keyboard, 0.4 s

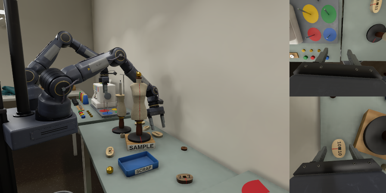R 83 369 1029, 19 94 -29, -83 -1 -55, 74. L -313 197 1356, 1 100 0, 39 0 -92, 64. Base. Camera 429, 0 17 99, 100 0 0

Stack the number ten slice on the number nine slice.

R> f7
